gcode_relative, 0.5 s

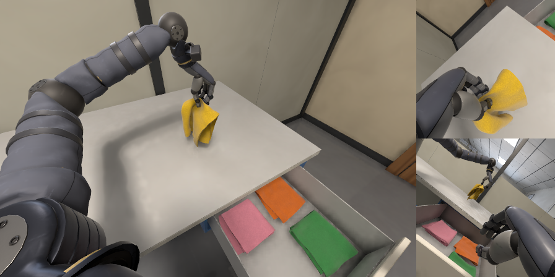R 371 -311 883, 19 61 -77, 23 73 64, 20, tips 15 29 125, 21 64 126, 4 64 125, -12 65 122, -28 67 109. L 539 316 999, -20 12 -97, -83 51 23, 0, tips 17 -45 122, 21 -61 125, 4 -60 125, -13 -55 122, -28 -57 109. Base. Head 30 42. Camera 123 43 1291, 64 37 -67, 50 -87 0

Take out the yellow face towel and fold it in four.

T1 G91 G1 X-0.3 Y-0.5 Z0.1 A0.0 B0.0 C0.0 S19.9
T2 G91 G1 X0.3 Y-0.8 Z0.1 A0.0 B0.0 C0.0 S0.0
M100 (base) 0.0 0.0 -0.2
